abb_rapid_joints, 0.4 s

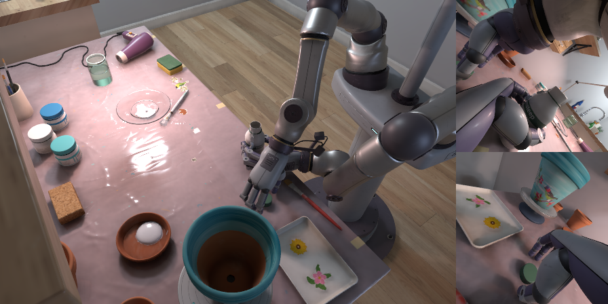R joints -31 65 90 -103 17 96, 591 168 21, 1 0 -100, 89 46 1, 63, tips 17 12 137, 26 91 138, 6 91 138, -15 92 134. L joints 10 67 114 139 77 -108, 554 -5 62, 32 -95 -5, -95 -32 2, 42, tips 18 -20 137, 25 -79 138, 6 -79 137, -14 -81 133. Camera 887 596 779, -26 -62 -74, -92 39 0
T_ROB_R: MoveAbsJ [-30.8,64.9,90.4,-102.7,16.9,96.3], vmax, fine, tool0;
T_ROB_R: g_MoveTo 62.8;
T_ROB_R: Set_thumb [16.7,11.8,136.6];
T_ROB_R: Set_index [26.1,91.0,137.9];
T_ROB_R: Set_middle [5.5,91.3,137.8];
T_ROB_R: Set_ring [-15.4,91.6,133.9];
T_ROB_L: MoveAbsJ [9.5,67.0,113.7,138.8,76.6,-108.4], vmax, fine, tool0;
T_ROB_L: g_MoveTo 42.3;
T_ROB_L: Set_thumb [17.9,-20.0,136.7];
T_ROB_L: Set_index [24.9,-78.5,138.0];
T_ROB_L: Set_middle [5.5,-79.1,137.5];
T_ROB_L: Set_ring [-14.5,-80.8,133.5];

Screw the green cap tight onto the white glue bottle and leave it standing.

T_ROB_R: MoveAbsJ [-30.2,65.6,90.3,-105.5,16.8,98.7], vmax, fine, tool0;
T_ROB_R: g_MoveTo 63.0;
T_ROB_R: Set_thumb [16.9,11.5,136.6];
T_ROB_R: Set_index [25.8,91.0,137.8];
T_ROB_R: Set_middle [5.5,90.8,137.9];
T_ROB_R: Set_ring [-15.6,91.4,133.9];
T_ROB_L: MoveAbsJ [9.5,67.0,113.6,138.7,76.6,-108.3], vmax, fine, tool0;
T_ROB_L: g_MoveTo 27.9;
T_ROB_L: Set_thumb [19.5,-55.1,126.2];
T_ROB_L: Set_index [22.9,-56.5,131.9];
T_ROB_L: Set_middle [5.5,-67.4,133.6];
T_ROB_L: Set_ring [-14.5,-76.4,132.7];
